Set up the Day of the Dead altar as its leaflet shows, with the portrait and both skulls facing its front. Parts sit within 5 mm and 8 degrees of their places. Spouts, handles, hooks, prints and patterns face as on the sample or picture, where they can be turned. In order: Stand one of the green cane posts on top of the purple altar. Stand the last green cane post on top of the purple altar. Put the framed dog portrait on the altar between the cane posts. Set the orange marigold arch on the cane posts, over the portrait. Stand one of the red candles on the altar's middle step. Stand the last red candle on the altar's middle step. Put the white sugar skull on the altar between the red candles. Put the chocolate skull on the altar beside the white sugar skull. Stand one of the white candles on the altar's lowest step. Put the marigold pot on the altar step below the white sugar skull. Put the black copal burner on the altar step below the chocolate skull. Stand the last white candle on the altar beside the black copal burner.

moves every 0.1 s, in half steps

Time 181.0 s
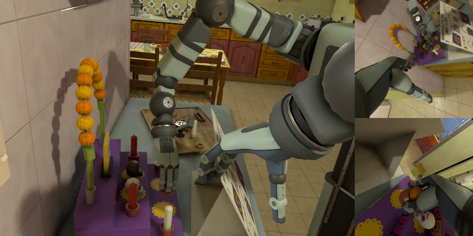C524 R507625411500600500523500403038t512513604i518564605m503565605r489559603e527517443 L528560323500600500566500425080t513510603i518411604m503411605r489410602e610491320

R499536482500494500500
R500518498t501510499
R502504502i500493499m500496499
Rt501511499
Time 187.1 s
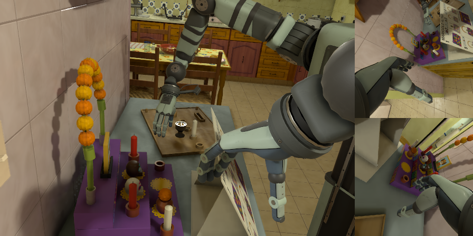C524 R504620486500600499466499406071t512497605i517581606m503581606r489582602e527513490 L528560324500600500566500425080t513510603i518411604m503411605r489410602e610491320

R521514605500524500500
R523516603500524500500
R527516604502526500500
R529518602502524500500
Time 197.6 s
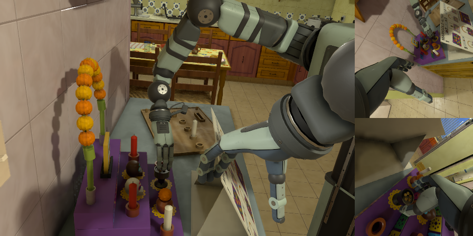C524 R504622440499600499520499402058t513504604i518575605m503574605r489575602e523516458 L528560324500600500566500425080t513510603i518411604m503411605r489410602e610491320

R530470588500526500500
R532480599500528500500
R532486601500528498500
R532492601500530498500
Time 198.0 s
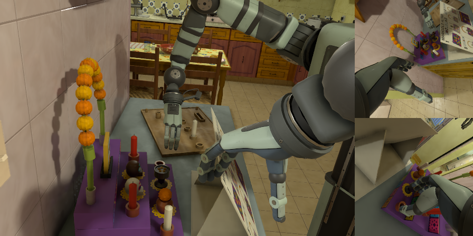C524 R511617461499600499499499400058t513504604i518575605m503574605r489575602e525510471 L528560324500600500566500425080t513510603i518411604m503411605r489410602e610491320

R532494599500530500500
R534496601500528500500
R532498599500528500500
R532500601500530498500
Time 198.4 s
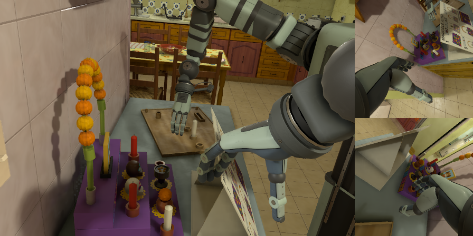C524 R518616483499600499476499403058t513504604i518575605m503574605r489575602e527510487 L528560324500600500566500425080t513510603i518411604m503411605r489410602e610491320

R532502601500530498500
R532504599500528500500
R532506599500528500500e537510579
R530508596500528500500e542510576
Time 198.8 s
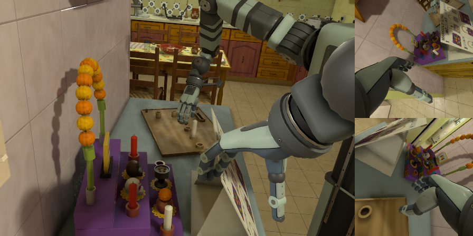C524 R524617506500600499455499411058t513504604i518575605m503574605r489575602e534513505 L528560324500600500566500425080t513510603i518411604m503411605r489410602e610491320

R532512597500528500500
R531516594502528500500e544524564
R527520582502524500500e547522559
R519522556500518500500e535522542
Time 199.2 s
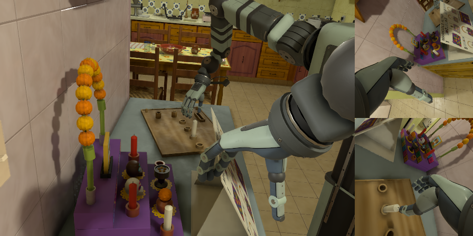C524 R531621526500600500438500422058t513504604i518575605m503574605r489575602e544518520 L528560324500600500566500425080t513510603i518411604m503411605r489410602e610491320

R511522532500510500500
R506512513502504500500
hold
hold
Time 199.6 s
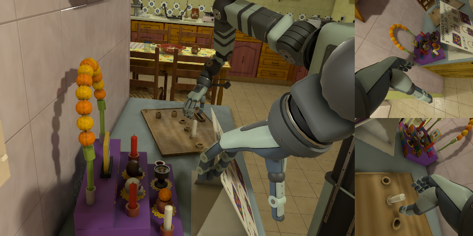C524 R532624530500600500434500425058t513504604i518575605m503574605r489575602e547521524 L528560324500600500566500425080t513510603i518411604m503411605r489410602e610491320

hold
hold
hold
R502510498t500505500i500495500m500496500r500496500
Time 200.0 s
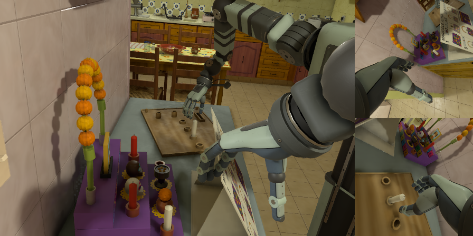C524 R532624530500600500434500425058t513504604i518575605m503574605r489575602e547521523 L528560324500600500566500425080t513510603i518411604m503411605r489410602e610491320

R504520499t500509500i500492500m500493500r500493500
R504524499t500511500i500489500m500490500r500490500
R504526499t500512500i500489500m500489500r500489500
R504528499t500511500i500489500m500489500r500488500
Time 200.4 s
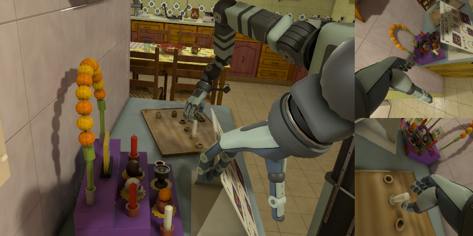C524 R533630530500600500434500425037t513514604i518564605m503565605r489565602e549525526 L528560324500600500566500425080t513510603i518411604m503411605r489410602e610491320

R502528498t500510500i500489500m500489500r500488500
R500526498t500509500i500489500m500488500r500488500
R502520498t500509500i500495500m500495500r500495500
R504512499t500503500i500495500m500495500r500495500
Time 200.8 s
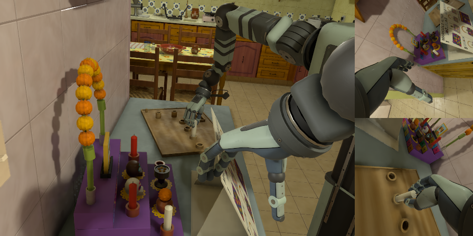C524 R533636530500600500434500425015t513525605i518553606m503552606r489552602e551529528 L528560324500600500566500425080t513510603i518411604m503411605r489410602e610491320

Ri499498499m500499499r500496500
Rt501506498i499494498m500497499r500495500
Rt502513495i499491497m500497498
Rt502515495
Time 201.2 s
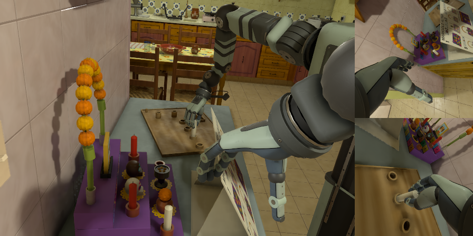C524 R533636530500600500434500425012t513526604i518552605m503550605r489547602e551529528 L528560324500600500566500425080t513510603i518411604m503411605r489410602e610491320

Rt502515495i500489497m501495499r500498500
Ri499488496r500498500
Rr500498500
Rt501509497i499491497m500497498
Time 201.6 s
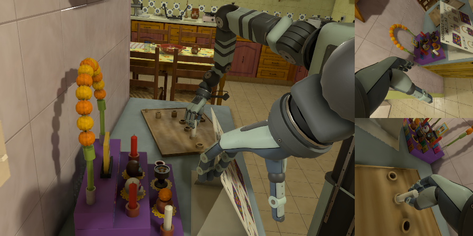C524 R533636530500600500434500425011t513527604i518552605m504549605r489545602e551529528 L528560324500600500566500425080t513510603i518411604m503411605r489410602e610491320

hold
hold
Rm500498499
hold
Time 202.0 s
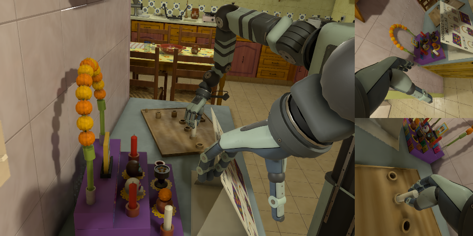C524 R533636530500600500434500425011t513526604i518551605m503549604r489545602e551529528 L528560324500600500566500425080t513510603i518411604m503411605r489410602e610491320

R503498496
hold
hold
R502498498498500500500
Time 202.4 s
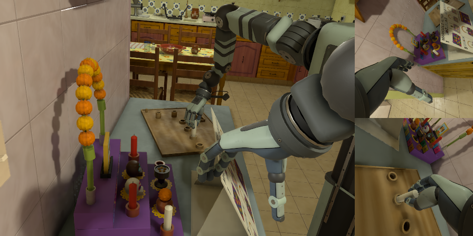C524 R533636530500600500434500425011t513526604i518551605m503549604r489545602e551529528 L528560324500600500566500425080t513510603i518411604m503411605r489410602e610491320

hold
R502496500
R502484500
R503468496
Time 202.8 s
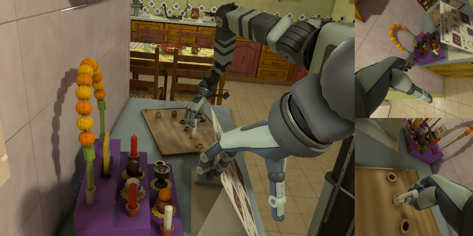C524 R533634530500600499434500425011t513526604i518551605m503549604r489545602e551528528 L528560324500600500566500425080t513510603i518411604m503411605r489410602e610491320

R497452483502496500500
R489442468502490500500
R479444444500482500500
R471452422500476500500
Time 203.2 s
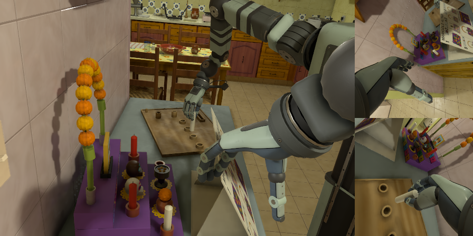C524 R529623521500600500442500419011t513526604i518551605m503549604r489545602e543519520 L528560324500600500566500425080t513510603i518411604m503411605r489410602e610491320

R466462413500472500500
R466468411500472500500
R466472413500472500500e475464443
R464474411500472500500e477468441
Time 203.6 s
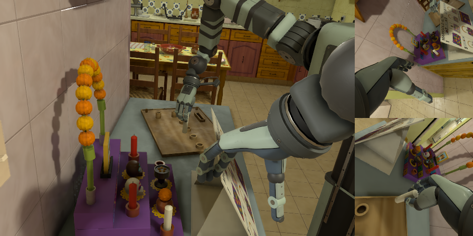C524 R520616501500600500461500408011t513526604i518551605m503549604r489545602e536510506 L528560324500600500566500425080t513510603i518411604m503411605r489410602e610491320

R464478411500472500500
R465480409500472500500
R465484409500472500500
R465486409500472500500
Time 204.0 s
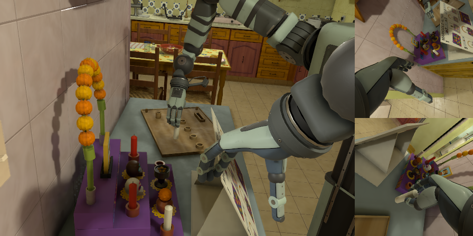C524 R511613481500600500482500402011t513526604i518551605m503549604r489545602e531505492 L528560324500600500566500425080t513510603i518411604m503411605r489410602e610491320

R462488411500472500500
R462494411500472502500
R466502415498474502500
R472508428498478500500
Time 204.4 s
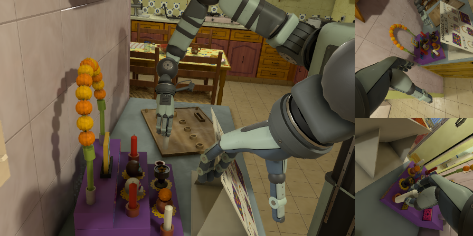C524 R503613461500600500502500400011t513526604i518551605m503549604r489545602e527505479 L528560324500600500566500425080t513510603i518411604m503411605r489410602e610491320

R482516452500484500500
R492522476500492502500
R497514491
hold
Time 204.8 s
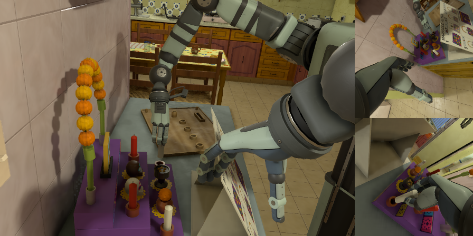C524 R501617456500600500508500400011t513526604i518551605m503549604r489545602e525510475 L528560324500600500566500425080t513510603i518411604m503411605r489410602e610491320

hold
hold
hold
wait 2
R502498502
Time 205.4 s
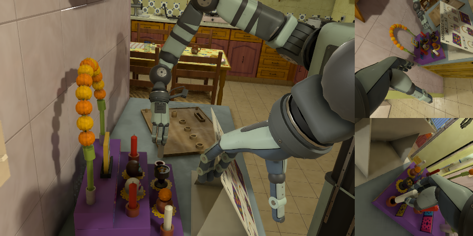C524 R501617456500600500508500400011t513526604i518551605m503549604r489545602e525510475 L528560324500600500566500425080t513510603i518411604m503411605r489410602e610491320

hold
hold
hold
R500508500498500498500t502515495i499488496m500496499
R500516502495500493500t502518494i499487495
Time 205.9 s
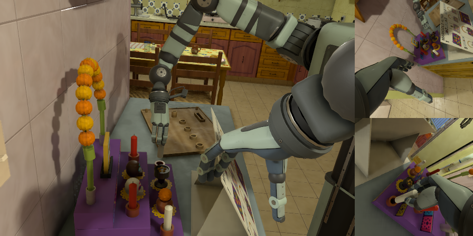C524 R500617456501600499508499400011t513526604i518551605m503549605r489545602e525511476 L528560324500600500566500425080t513510603i518411604m503411605r489410602e610491320

R499520504495500495500t502519494i499486495m500495499r500499500
R499520504496500497500m501495498
R502516500
R502512498
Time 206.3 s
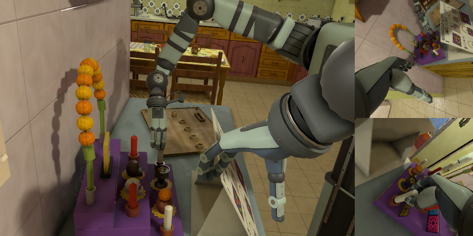C524 R500622457504600496508496400010t512527604i518551606m503549605r489544602e523516478 L528560324500600500566500425080t513510603i518411604m503411605r489410602e610491320

R502510500
R502510500
R504512503
R503514505t503520492i499485494m500494497
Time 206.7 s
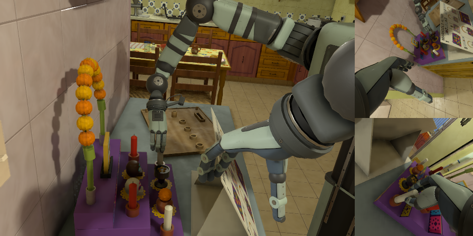C524 R500624457503600496508496400010t512527604i518551606m504549605r489544602e523518479 L528560324500600500566500425080t513510603i518411604m503411605r489410602e610491320

R503518505t503522491i499483493
R505522505t504525489i499482492m500493496
R505522507t504525489i498481492
hold
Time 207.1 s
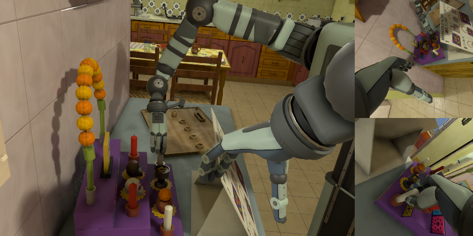C524 R500625457503600496508496400009t512528603i520551605m503548604r489544602e522520479 L528560324500600500566500425080t513510603i518411604m503411605r489410602e610491320

hold
hold
R505512505i502478491
R507518507
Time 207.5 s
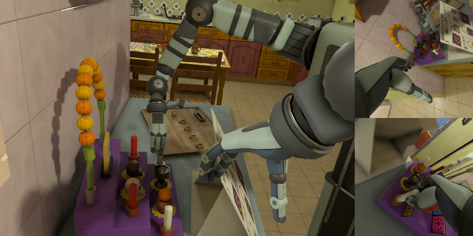C524 R500626457503600496508496400009t512528603i515552606m503548604r489544602e522520479 L528560324500600500566500425080t513510603i518411604m503411605r489410602e610491320

R505520507
R503522505
R503522505
R503522505
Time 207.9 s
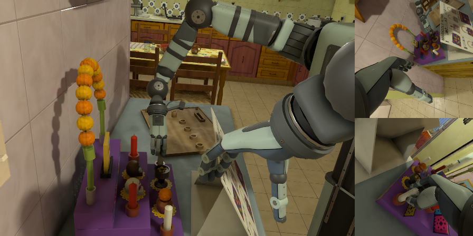C524 R500628457503600496508495400008t512529603i521552606m503548604r489544602e522522479 L528560324500600500566500425080t513510603i518411604m503411605r489410602e610491320

R505524505
R505524507t506522491m501494498
Rt505524489i496482492m501493497
hold
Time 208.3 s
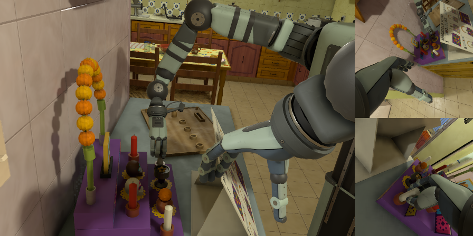C524 R500629457503600495508495400007t511530603i520552606m503548604r489544602e522524480 L528560324500600500566500425080t513510603i518411604m503411605r489410602e610491320

hold
R505518507
R503518507
R503520507
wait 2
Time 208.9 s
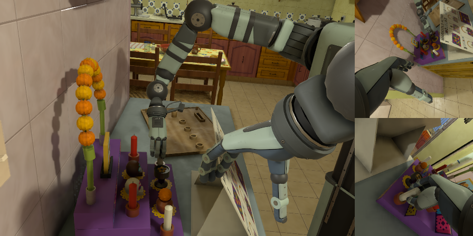C524 R500630457503600495508495400007t510530603i520552606m503548604r489544602e521524480 L528560324500600500566500425080t513510603i518411604m503411605r489410602e610491320

hold
R503514505t503512496i498490497m500496499
R504508503t500499500i500499500m500499500
R504502503i500501500m500501500r500501500
R504498501
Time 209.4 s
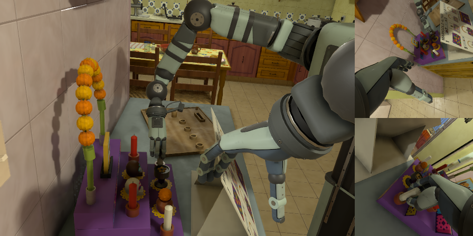C524 R500630457503600496508496400011t510528603i521554606m503549604r489544602e522524479 L528560324500600500566500425080t513510603i518411604m503411605r489410602e610491320

R504496501t501500500i500501500m500502500r500502500
R504494501t500499500m500502500r500502500
R504482501t500495500i500504499m500506500r500506500
R504466501t502490501i499508499m500511500r500510500
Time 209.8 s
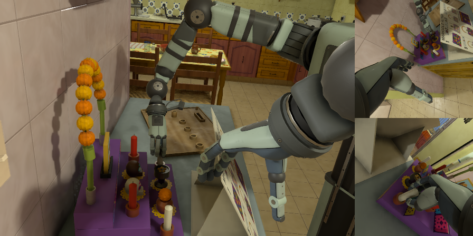C524 R500627458503600496508496400017t510525603i521556606m503553604r489548602e522522479 L528560324500600500566500425080t513510603i518411604m503411605r489410602e610491320

R504444499t502487501i498510499m501514500r500518500
R501428504t502487501i498510500m501513501
R500428526t501488501i498510500m501512501r500515500
R497436552t501488500i499510500m500511500r500512500
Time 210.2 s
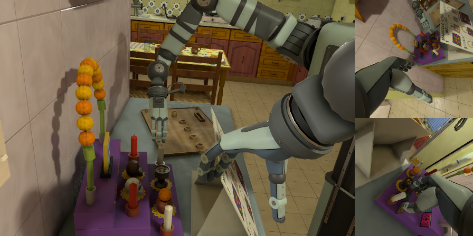C524 R500612461503600496508496400046t512510604i518569605m504569605r489567602e525510480 L528560324500600500566500425080t513510603i518411604m503411605r489410602e610491320

R495448576m500508500r500511500
R493460592t500495500i499504500
R491470592
R492476582
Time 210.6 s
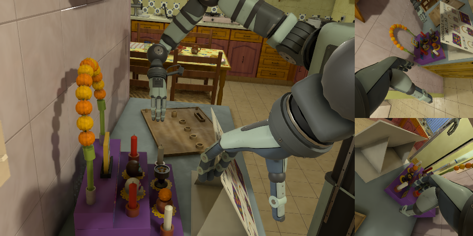C524 R498604481503600496508496400058t512504604i518575605m503575605r489575602e530507491 L528560324500600500566500425080t513510603i518411604m503411605r489410602e610491320

R496482560
R500488538
R501494516
hold
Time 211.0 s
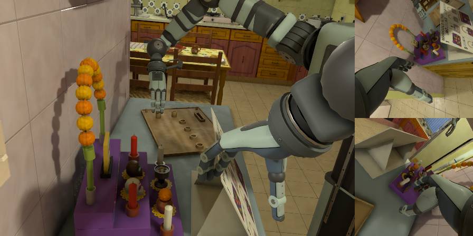C524 R497602488504600496508496400058t512504604i517575605m503575605r489575602e532508498 L528560324500600500566500425080t513510603i518411604m503411605r489410602e610491320

R502498498
hold
R502496498t500501500i500499500m500499500r500499500
R499482494498504500500
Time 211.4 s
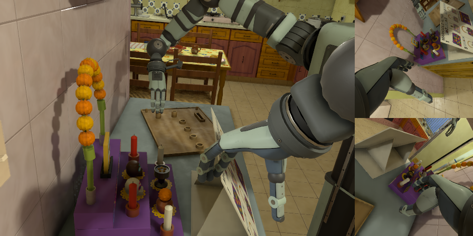C524 R497601488504600496508496400058t512504604i517574605m503575605r489575602e532508498 L528560324500600500566500425080t513510603i518411604m503411605r489410602e610491320

R496466485496508499500
R491448470494518501500
R483432457492528501500
R478428448491532503500
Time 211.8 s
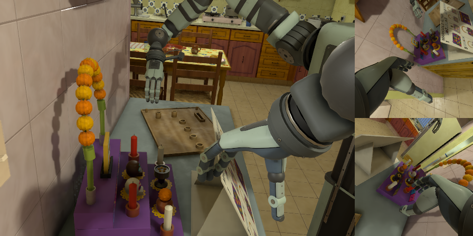C524 R493589480502600490491491401057t512505604i517574605m503574605r489575602e536501497 L528560324500600500566500425080t513510603i518411604m503411605r489410602e610491320

R477430443489534502500
R475432443489536502500
R475436445489536504500
R477436445489536504500
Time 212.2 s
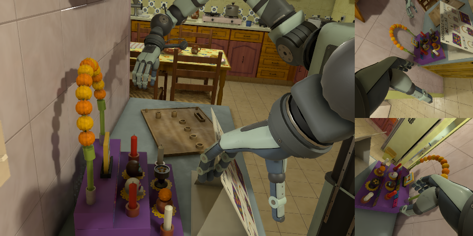C524 R486575467496598483465482408057t512505604i517574605m503574605r489575602e542489493 L528560324500600500566500425080t513510603i518411604m503411605r489410602e610491320

R479440446491534505500
R477442445491534507500
R477444445491534507500
R477444445493536507500
